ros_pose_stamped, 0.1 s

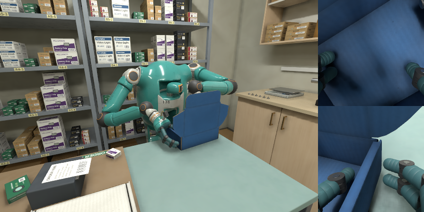R 508 -149 32, 78 38 -50, 41 -91 -4, 37, tips 0 -30 146, 12 24 146, -12 23 146. L 463 -25 21, 27 -12 -96, -51 -86 -3, 92, tips 0 55 146, 12 -54 146, -12 -53 147. Base. Camera 1043 -442 392, -89 34 -30, 37 93 -3
right_pose: {position: {x: 0.5085, y: -0.1489, z: 0.0316}, orientation: {x: -0.847, y: -0.173, z: -0.486, w: 0.124}}
right_gripper: {position: 0.0366}
right_thumb: {thumb_x: 0.0000, thumb_y: -0.0303, thumb_z: 0.1460}
right_index: {index_x: 0.0115, index_y: 0.0238, index_z: 0.1462}
right_middle: {middle_x: -0.0115, middle_y: 0.0231, middle_z: 0.1461}
left_pose: {position: {x: 0.4626, y: -0.0253, z: 0.0214}, orientation: {x: 0.954, y: -0.263, z: 0.145, w: 0.022}}
left_gripper: {position: 0.0916}
left_thumb: {thumb_x: 0.0000, thumb_y: 0.0550, thumb_z: 0.1460}
left_index: {index_x: 0.0115, index_y: -0.0543, index_z: 0.1464}
left_middle: {middle_x: -0.0115, middle_y: -0.0532, middle_z: 0.1469}
base: {forward: 0.0000, left: 0.0000, turn_left: 0.000}

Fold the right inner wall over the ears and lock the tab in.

right_pose: {position: {x: 0.5113, y: -0.1514, z: 0.0221}, orientation: {x: -0.846, y: -0.181, z: -0.487, w: 0.115}}
right_gripper: {position: 0.0353}
right_thumb: {thumb_x: 0.0000, thumb_y: -0.0282, thumb_z: 0.1460}
right_index: {index_x: 0.0115, index_y: 0.0235, index_z: 0.1462}
right_middle: {middle_x: -0.0115, middle_y: 0.0230, middle_z: 0.1457}
left_pose: {position: {x: 0.4619, y: -0.0227, z: 0.0098}, orientation: {x: 0.954, y: -0.266, z: 0.139, w: 0.015}}
left_gripper: {position: 0.0892}
left_thumb: {thumb_x: 0.0000, thumb_y: 0.0528, thumb_z: 0.1467}
left_index: {index_x: 0.0115, index_y: -0.0537, index_z: 0.1470}
left_middle: {middle_x: -0.0115, middle_y: -0.0519, middle_z: 0.1478}
